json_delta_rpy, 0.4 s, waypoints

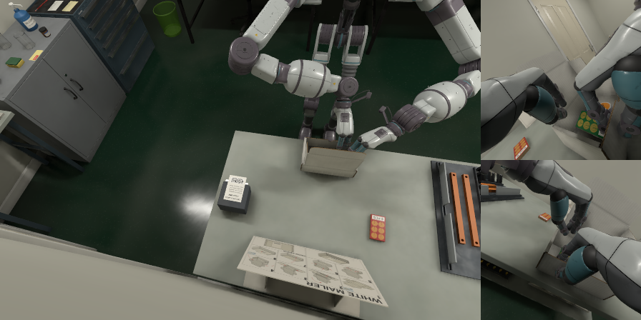R 621 54 50, 20 9 -97, 98 1 21, 0, tips 22 48 152, 33 65 155, 5 66 153. L 718 80 111, 40 -41 -82, -58 58 -57, 3, tips 22 -46 153, 30 -70 155, 6 -68 154. Base. Camera 1292 -138 1094, -43 -21 -88, -24 96 -12

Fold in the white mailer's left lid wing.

{"right": {"position": {"x": -0.2, "y": 0.5, "z": -9.1}, "rotation": {"roll": -0.2, "pitch": 0.3, "yaw": 0.2}, "thumb": {"thumb_x": 1.7, "thumb_y": 21.9, "thumb_z": -8.7}, "index": {"index_x": -3.9, "index_y": -18.1, "index_z": -7.9}, "middle": {"middle_x": 0.5, "middle_y": -6.1, "middle_z": -2.8}}, "left": {"position": {"x": 10.0, "y": -7.5, "z": -0.9}, "rotation": {"roll": 0.4, "pitch": -0.3, "yaw": 1.7}, "grip": 0.04, "thumb": {"thumb_x": 0.1, "thumb_y": -0.1, "thumb_z": 0.0}, "index": {"index_x": 0.0, "index_y": 0.1, "index_z": 0.0}, "middle": {"middle_x": -0.2, "middle_y": -4.2, "middle_z": 2.2}}, "base": {"forward": 0.2, "left": 0.1, "turn_left": 0.0}}
